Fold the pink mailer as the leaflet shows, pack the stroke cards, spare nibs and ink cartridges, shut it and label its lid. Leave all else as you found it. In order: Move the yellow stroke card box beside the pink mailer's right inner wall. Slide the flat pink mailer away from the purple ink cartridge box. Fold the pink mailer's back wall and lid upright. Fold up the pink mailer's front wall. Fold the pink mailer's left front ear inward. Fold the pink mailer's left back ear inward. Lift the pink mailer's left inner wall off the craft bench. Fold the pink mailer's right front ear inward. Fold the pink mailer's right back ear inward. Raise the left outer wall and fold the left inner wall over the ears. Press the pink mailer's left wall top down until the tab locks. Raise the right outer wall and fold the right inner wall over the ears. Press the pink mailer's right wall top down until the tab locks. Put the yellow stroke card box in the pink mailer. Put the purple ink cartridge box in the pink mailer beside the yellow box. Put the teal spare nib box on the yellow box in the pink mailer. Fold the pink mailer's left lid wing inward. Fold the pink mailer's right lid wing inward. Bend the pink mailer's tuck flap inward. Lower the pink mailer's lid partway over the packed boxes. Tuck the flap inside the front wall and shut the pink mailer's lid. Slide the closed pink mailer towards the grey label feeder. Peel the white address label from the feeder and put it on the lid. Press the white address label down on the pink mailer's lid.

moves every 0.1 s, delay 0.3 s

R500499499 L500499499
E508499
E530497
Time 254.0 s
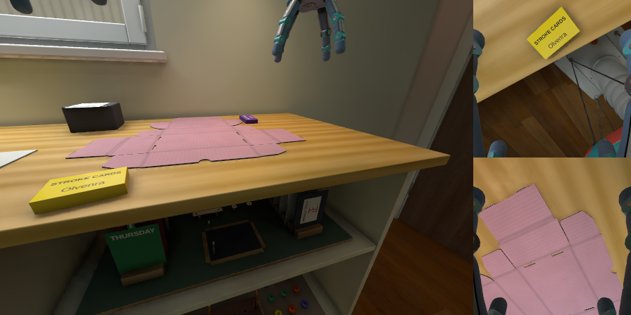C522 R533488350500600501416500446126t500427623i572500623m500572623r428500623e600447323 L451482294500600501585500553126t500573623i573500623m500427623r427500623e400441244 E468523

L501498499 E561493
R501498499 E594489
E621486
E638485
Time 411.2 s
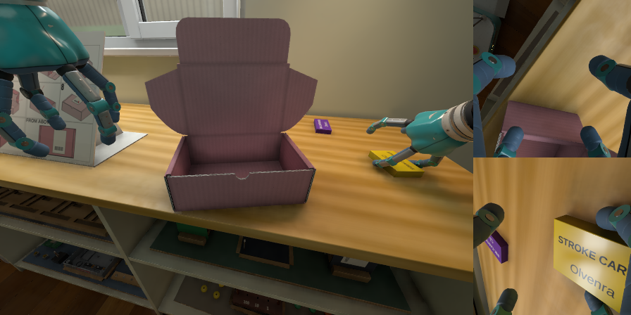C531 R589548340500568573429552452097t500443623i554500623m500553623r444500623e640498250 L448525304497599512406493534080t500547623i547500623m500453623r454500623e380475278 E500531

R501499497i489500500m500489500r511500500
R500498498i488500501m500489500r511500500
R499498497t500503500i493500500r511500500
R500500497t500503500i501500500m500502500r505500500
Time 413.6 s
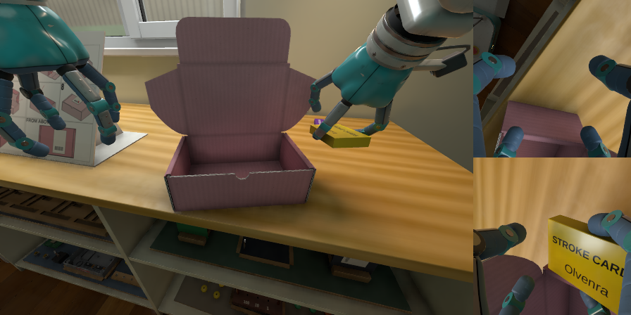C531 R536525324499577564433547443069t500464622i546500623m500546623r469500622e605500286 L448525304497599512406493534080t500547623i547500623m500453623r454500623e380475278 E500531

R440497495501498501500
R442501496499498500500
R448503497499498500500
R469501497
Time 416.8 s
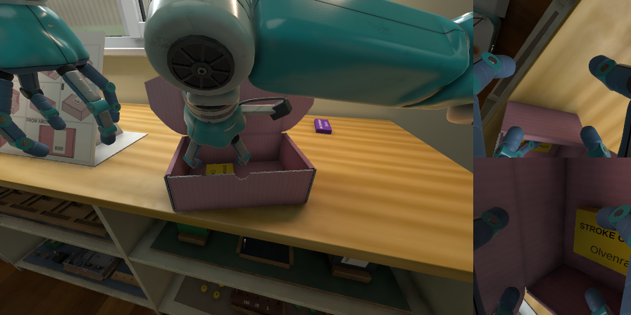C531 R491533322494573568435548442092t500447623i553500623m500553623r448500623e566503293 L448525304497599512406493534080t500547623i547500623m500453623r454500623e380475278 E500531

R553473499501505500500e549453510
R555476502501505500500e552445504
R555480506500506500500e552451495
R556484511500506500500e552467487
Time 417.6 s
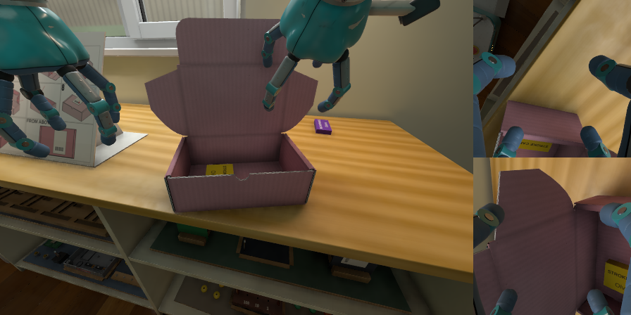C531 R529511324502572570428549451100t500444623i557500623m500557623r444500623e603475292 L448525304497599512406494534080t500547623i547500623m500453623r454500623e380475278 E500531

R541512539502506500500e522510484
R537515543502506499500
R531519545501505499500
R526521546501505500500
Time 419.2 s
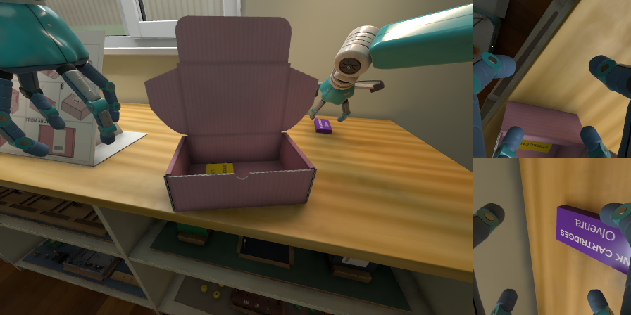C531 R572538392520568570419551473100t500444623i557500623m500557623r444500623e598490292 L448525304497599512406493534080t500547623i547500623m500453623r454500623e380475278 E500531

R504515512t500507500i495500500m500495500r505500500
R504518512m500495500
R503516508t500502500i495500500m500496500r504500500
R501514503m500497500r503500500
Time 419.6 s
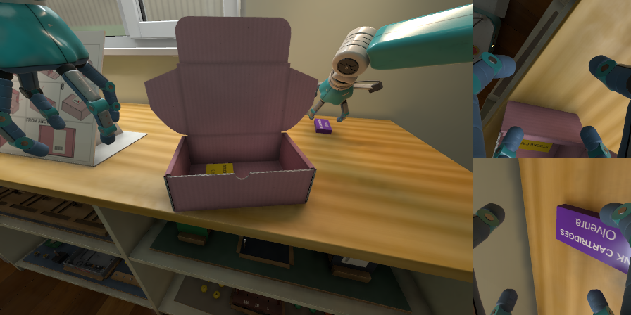C531 R572540393520569570418551474098t500445623i556500623m500556623r444500623e596491293 L448525304497599512406493534080t500547623i547500623m500453623r454500623e379475278 E500531

R500511501
R500506500t500506500i487500499m500486499r514500499
Rt500519498i471500495m500471495r530500495
Rt500499500i503500500m500503500r497500500
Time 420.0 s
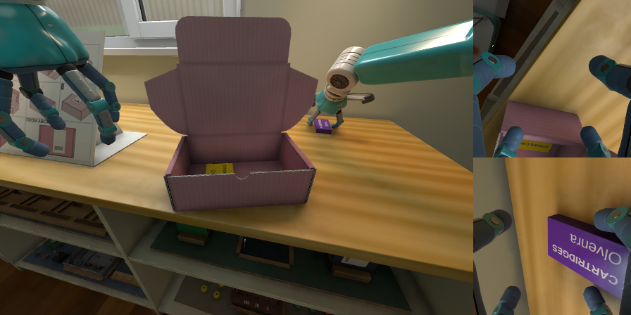C531 R573548397521569570418551474087t500450623i551500623m500551623r449500623e588495294 L448525304497599512406493534080t500547623i547500623m500453623r454500623e380475278 E500531

R500498499i512500501m500512501
Ri514500500m500514500
Ri512500500m500512500r493500500
Ri511500500m500511500
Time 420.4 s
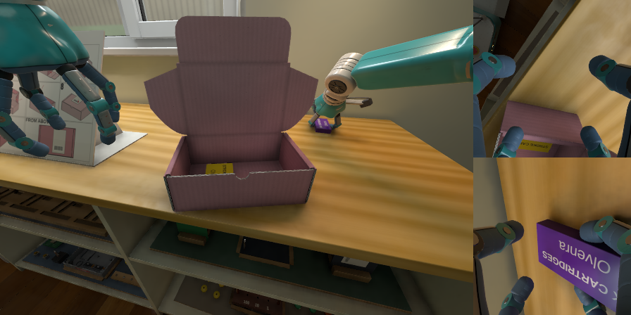C531 R573550397521569570418551474070t500457623i541500623m500541623r462500623e587496294 L448525304497599512406493534080t500547623i547500623m500453623r454500623e380475278 E500531

Rt500504500i499500501m500499501r504500500
R500500498t500512500i489500501m500489501r512500500
R500499498t500512500i488500500m500488500r512500500
R501499498t500512500i488500500m500488500r512500500
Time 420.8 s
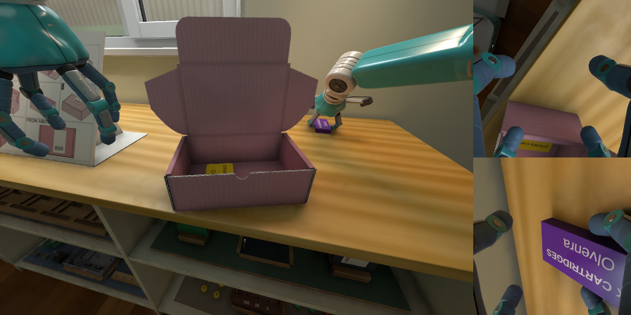C531 R573549398520568570418551474083t500451623i547500623m500547623r451500623e588496294 L448525304497599512406493534080t500547623i547500623m500453623r454500623e380475278 E500531

R500499497t500503499i498500499m500498499r502500499
R500499497t500502499i493500498m500494498r504500499
R499500498t500501499i492500498m500492498r504500499
R499500498
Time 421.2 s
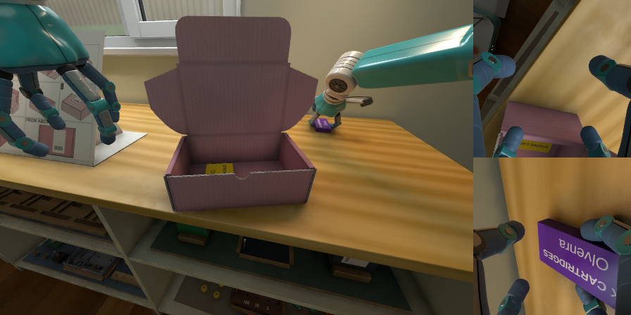C531 R573549397521569570418551474061t500465624i539500624m500539624r464500623e588496294 L448525304497599512406493534080t500547623i547500623m500453623r454500623e380475278 E500531

R499499498
R500499498
R500498498
R498490494
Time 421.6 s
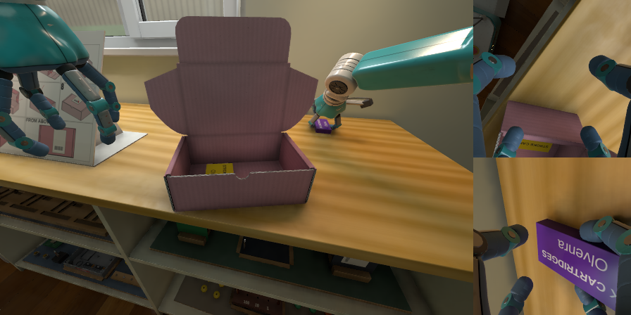C531 R572550396521568570418551474059t500466622i538500623m500538623r467500622e589496294 L448525304497599512406493534080t500547623i547500623m500453623r454500623e380475278 E500531

R497480488
R496474477501499500500
R494475465500498500500e538486488
R494482453499497500500e540487484
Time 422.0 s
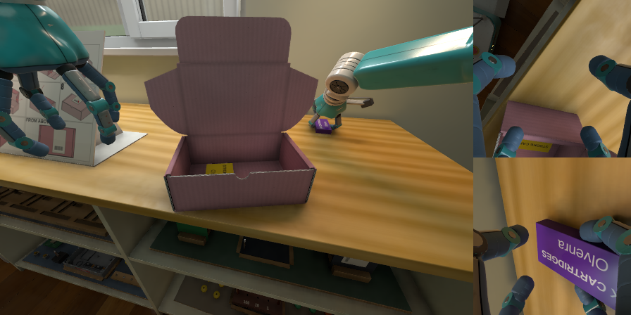C531 R572547394521569570418551474059t500466622i538500623m500538623r468500622e594494293 L448525304497599512406493534080t500547623i547500623m500453623r454500623e380475278 E500531

R494489446499496500500
R492492443499495500500
R489490443499495500500
R486488444499494500500
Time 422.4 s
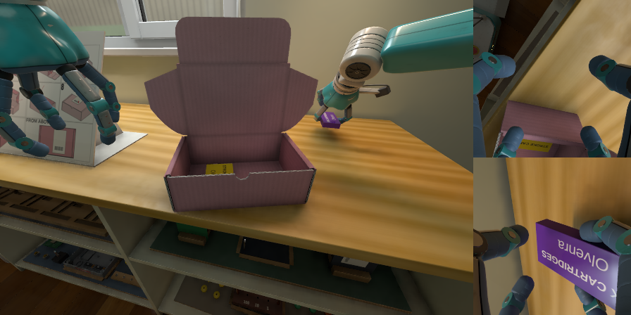C531 R570539380519568570419551471059t500466622i538500623m500538623r468500622e607490288 L448525304497599512406493534080t500547623i547500623m500453623r454500623e380475278 E500531

R482487445498494501500
R476487448498493500500
R469486453498493500500
R462485459498493500500
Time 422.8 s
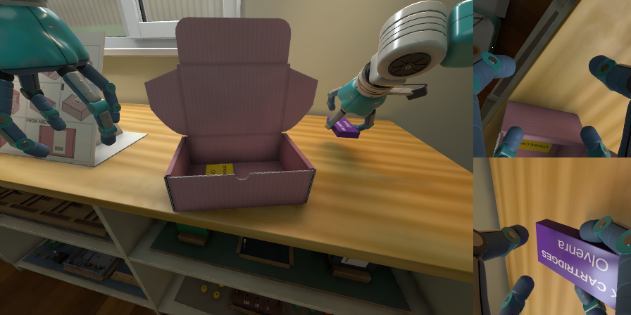C531 R565535352512569571422551463059t500466622i538500623m500538623r468500622e622487279 L448525304497599512406493534080t500547623i547500623m500453623r454500623e380475278 E500531

R456486465499492501500
R451488473499493501500e469501523
R447489480498493500500
R444491487498493500500
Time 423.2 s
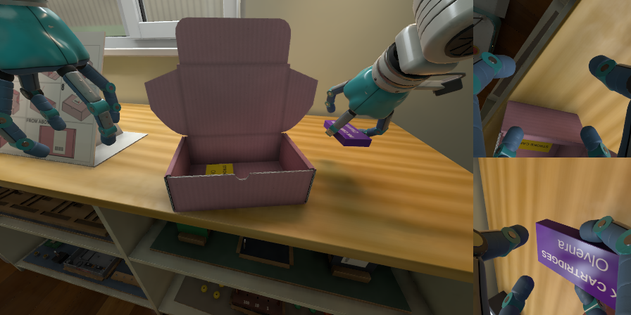C531 R553530334506571570426550455059t500466622i538500623m500538623r468500622e620487280 L448525304497599512406493534080t500547623i547500623m500453623r454500623e380475278 E500531

R444493492499494500500
R446495496499495500500
R452496499499496500500
R472497499
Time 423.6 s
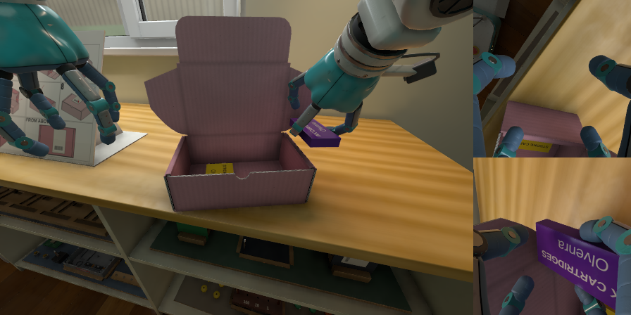C531 R526526325497573569432549445059t500466622i538500623m500538623r468500622e598488293 L448524304497599512406493534080t500547623i547500623m500453623r454500623e380475278 E500531

R491498499
hold
hold
hold
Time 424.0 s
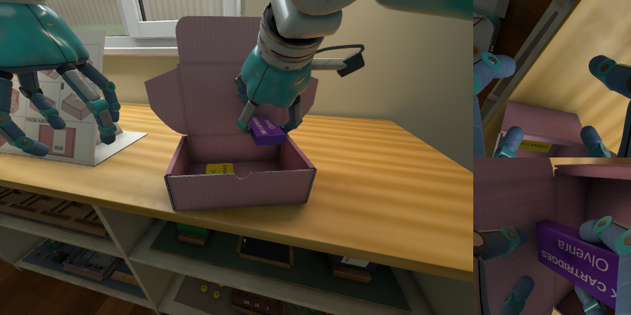C531 R510525324494573568434548442059t500466622i538500623m500538623r468500622e585488296 L448525304497599512406493534080t500547623i547500623m500453623r454500623e380475278 E500531

hold
hold
R501499499
hold
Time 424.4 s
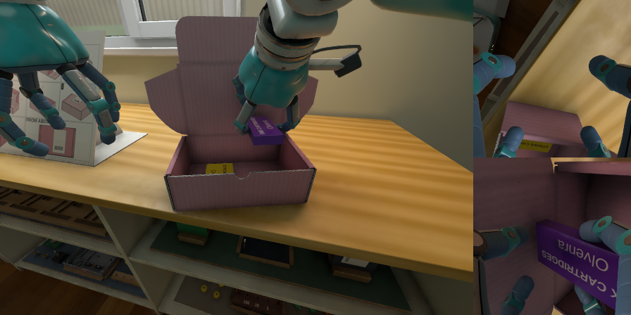C531 R510525324494573568434548442059t500466622i538500623m500538623r468500622e585488296 L448525304497599512406493534080t500547623i547500623m500453623r454500623e380475278 E500531

hold
hold
hold
hold
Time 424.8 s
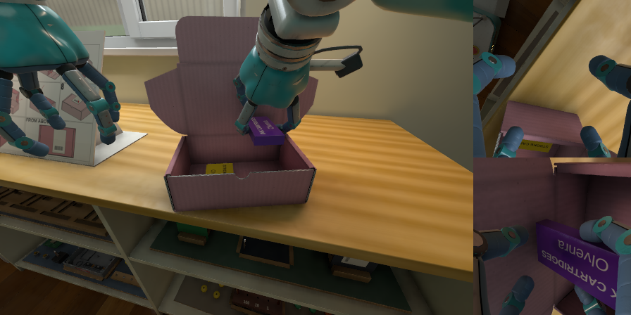C531 R510525324494573568434548442059t500466622i538500623m500538623r468500622e586488296 L448525304497599512406493534080t500547623i547500623m500453623r454500623e380475278 E500531

hold
hold
hold
hold
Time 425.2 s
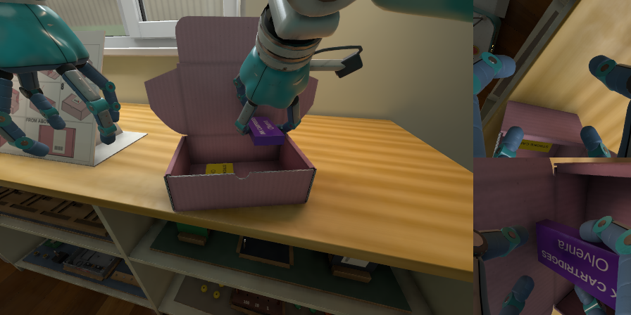C531 R510525324494573568434548442059t500466622i538500623m500538623r468500622e586488296 L448525304497599512406493534080t500547623i547500623m500453623r454500623e380475278 E500531

hold
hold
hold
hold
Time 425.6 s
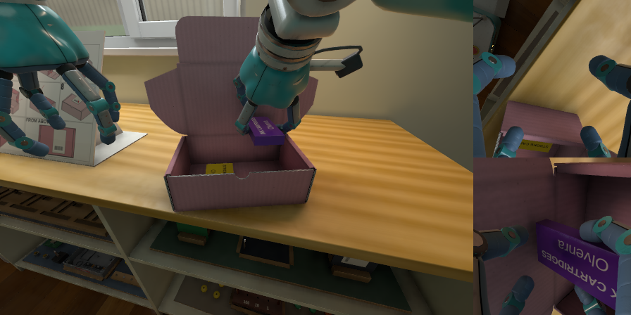C531 R510525324494573568434548442059t500466622i538500623m500538623r468500622e586488296 L448525304497599512406493534080t500547623i547500623m500453623r454500623e380475278 E500531

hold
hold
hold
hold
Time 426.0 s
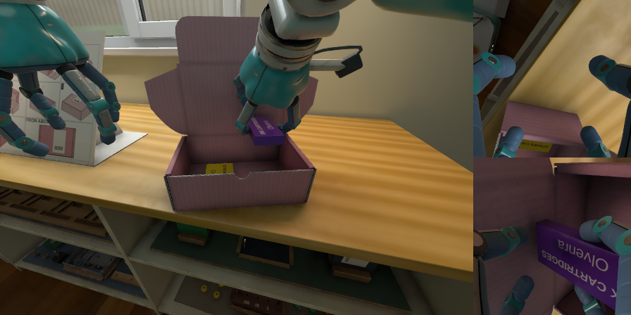C531 R510525324494573568434548442059t500466622i538500623m500538623r468500622e586488296 L448525304497599512406493534080t500547623i547500623m500453623r454500623e380475278 E500531

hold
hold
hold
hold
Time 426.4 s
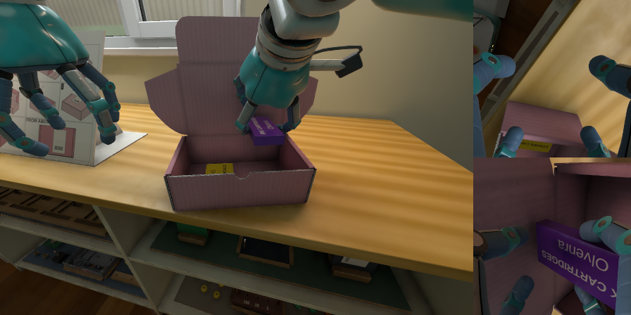C531 R510525324494573568434548442059t500466622i538500623m500538623r468500622e586488296 L448525304497599512406493534080t500547623i547500623m500453623r454500623e380475278 E500531

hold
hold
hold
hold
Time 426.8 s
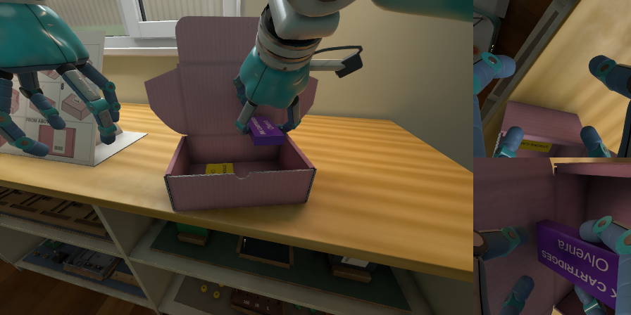C531 R510525324494573568434548442059t500466622i538500623m500538623r468500622e586488296 L448525304497599512406493534080t500547623i547500623m500453623r454500623e380475278 E500531

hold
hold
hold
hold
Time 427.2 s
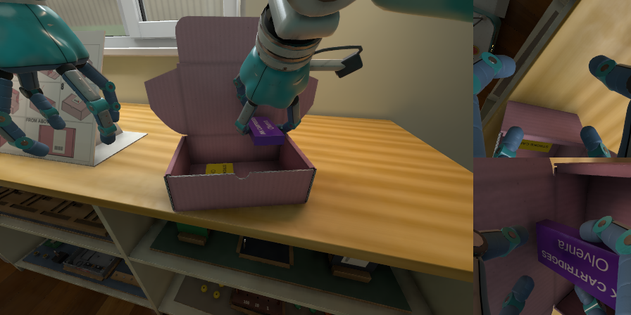C531 R510525324494573568434548442059t500466622i538500623m500538623r468500622e586488296 L448525304497599512406493534080t500547623i547500623m500453623r454500623e380475278 E500531

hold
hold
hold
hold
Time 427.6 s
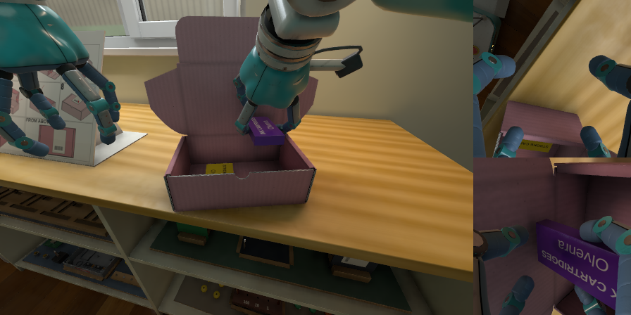C531 R510525324494573568434548442059t500466622i538500623m500538623r468500622e586488296 L448525304497599512406493534080t500547623i547500623m500453623r454500623e380475278 E500531

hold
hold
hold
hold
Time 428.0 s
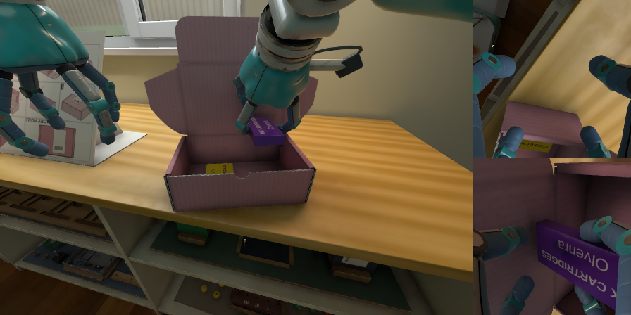C531 R510525324494573568434548442059t500466622i538500623m500538623r468500622e586488296 L448525304497599512406493534080t500547623i547500623m500453623r454500623e380475278 E500531

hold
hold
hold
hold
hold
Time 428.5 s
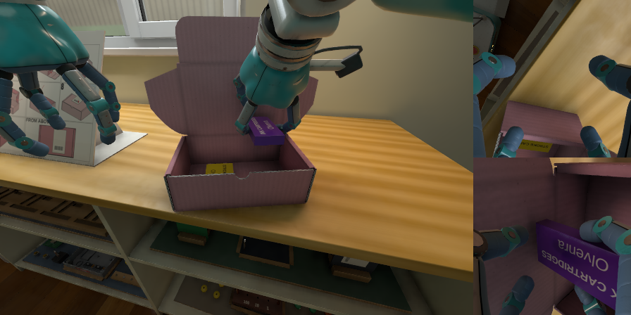C531 R510525324494573568434548442059t500466622i538500623m500538623r468500622e586488296 L448525304497599512406493534080t500547623i547500623m500453623r454500623e380475278 E500531

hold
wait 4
R500501500
R501514500
R501528500
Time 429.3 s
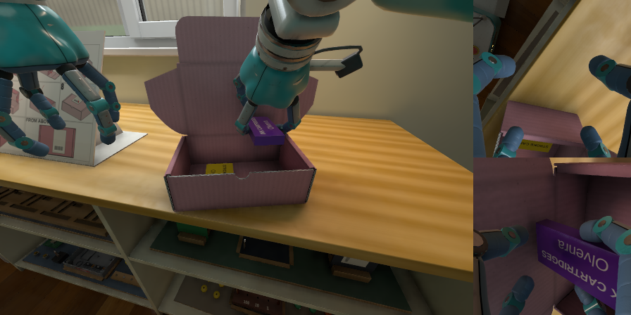C531 R510525324494573568434548442059t500466622i538500623m500538623r468500622e586488296 L448525304497599512406493534080t500547623i547500623m500453623r454500623e380475278 E500531

R501534499
R501534499
R500530499
R500525499
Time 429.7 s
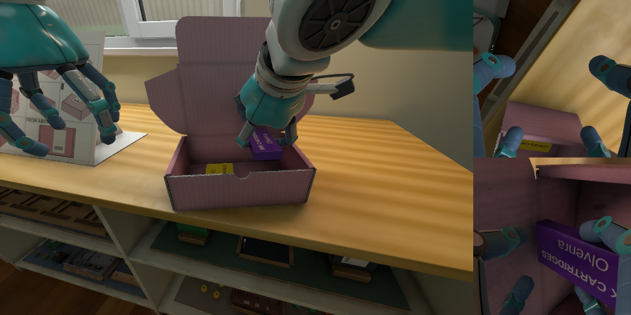C531 R511536324494573568434548442059t500466622i538500623m500538623r468500622e586494295 L448525304497599512406493534080t500547623i547500623m500453623r454500623e380475278 E500531

R500519499
R500514499500499500500m500493499
Rt500497500i496500499m500496499r497500500
R500499499t500493501i502500500m500502500r491500501
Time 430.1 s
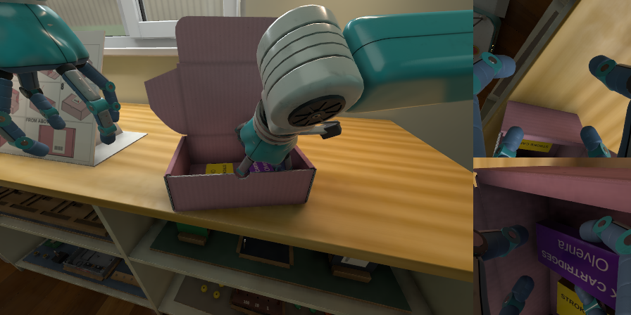C531 R511548324494573568434548442059t500466622i538500623m500538623r468500622e586501293 L448525304497599512406493534080t500547623i547500623m500453623r454500623e380475278 E500531

Rt500490501i507500500m500506500r488500501
Rt500492500i507500500m500507500r490500500
Rt500495500r494500500
Rm500503500
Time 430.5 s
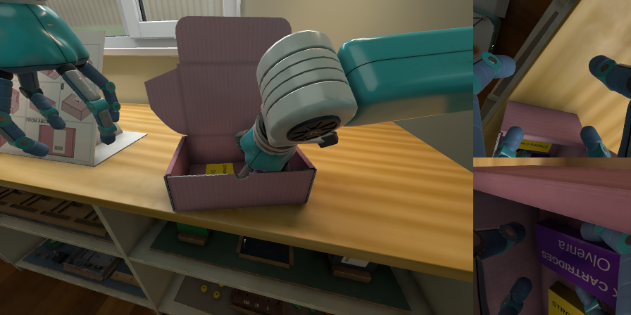C531 R511549324493574567435548441068t500459623i541500623m500541623r461500623e586501292 L448525304497599512406493534080t500547623i547500623m500453623r454500623e380475278 E500531

R500497499m500501500
R500488499
R500476500
R500466499
R500461499
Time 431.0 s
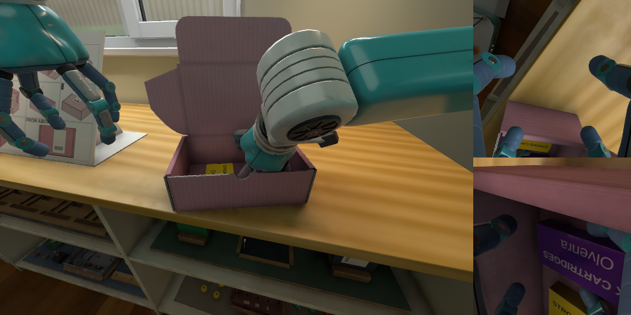C531 R511548324493574567435548441077t500455623i545500623m500545623r455500623e586501293 L448525304497599512406493534080t500547623i547500623m500453623r454500623e380475278 E500531

R500459497i499500500
R502461493498502501500t500496500i504500500m500504500r495500500
R513471482488508503500t500494500i506500500m500507500r493500500
R524483471478514505500e516490498
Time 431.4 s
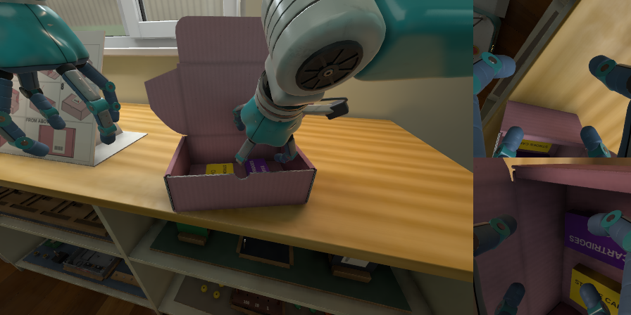C531 R511534324493573568435548441077t500455623i546500623m500545623r455500623e586492295 L448525304497599512406493534080t500547623i547500623m500453623r454500623e380475278 E500531

R528489466473516507500t500497500e522479497
R528490466472517507500m500501500e527474496
R528490466472517507500e530477492
R527490468474516506500e530488489
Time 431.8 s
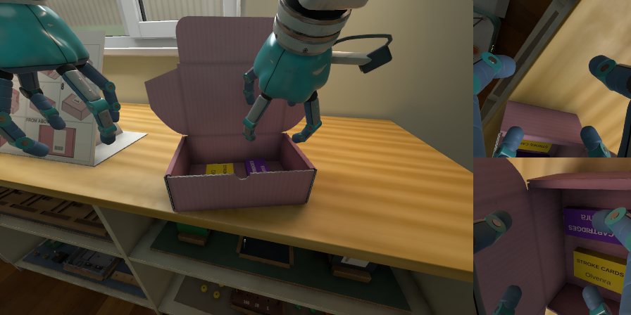C531 R518524314497587550424531442088t500449623i551500623m500551623r449500623e593486295 L448525304497599512406493534080t500547623i547500623m500453623r454500623e380475278 E500531

R517493480483511504500e518496492
hold
R500499499
hold
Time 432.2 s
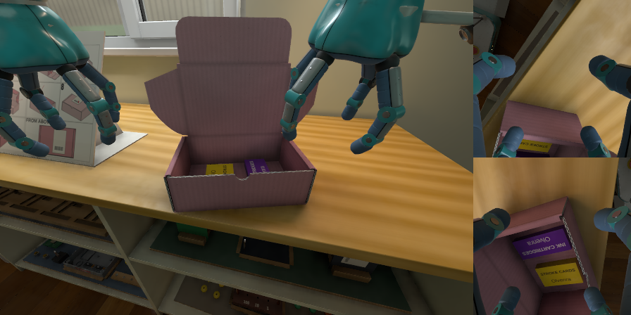C531 R530520300496599514410503456090t500449623i551500623m500552623r449500623e604479292 L448525304497599512406493534080t500547623i547500623m500453623r454500623e379475278 E500531

hold
B499500503
B498500509
B496500517
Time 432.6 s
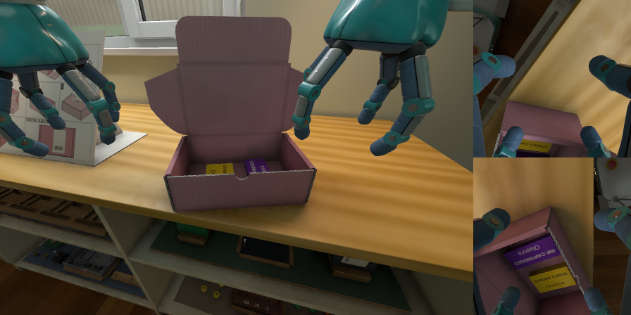C531 R530520299496599512410501457090t500449623i551500623m500552623r449500623e604479291 L448524304497599512406493534080t500547623i547500623m500453623r454500623e380475278 E500531

B494500525
R499498499 B493501531
B492502537
B490503543
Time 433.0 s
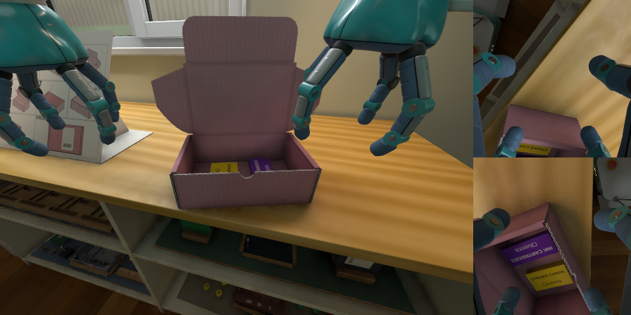C531 R530520299496599512410501457090t500449623i551500623m500552623r449500623e605479291 L448525304497599512406493534080t500547623i547500623m500453623r454500623e380475279 E500531

R500499499 L499499499 B488504550
B487506558
B486507567
R499499500 B484508576
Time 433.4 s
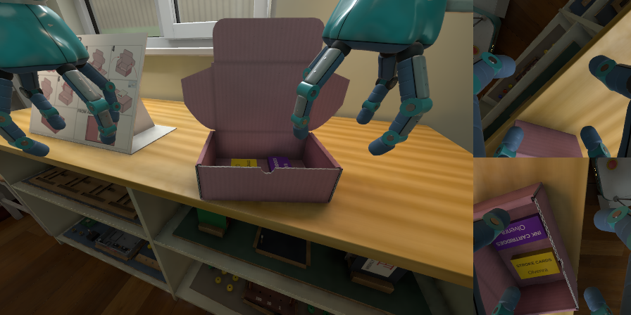C531 R530520299496599512410501457090t500449623i551500623m500552623r449500623e604479291 L448525304497599512406493534080t500547623i547500623m500453623r454500623e379475278 E500531

R499499500 B483509585
R499499500500499500500 L499498498 B484511594
B484512600
B484513606
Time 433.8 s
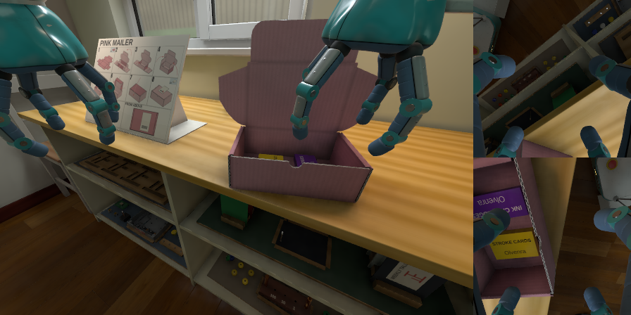C531 R530520299496599512410501457090t500449623i551500623m500552623r449500623e604479292 L448525304497599512406493534080t500547623i547500623m500453623r454500623e379475278 E500531

B483515608
L500499500 B482518608
L500499500500499500500 B481520609
L500499500 B481522610
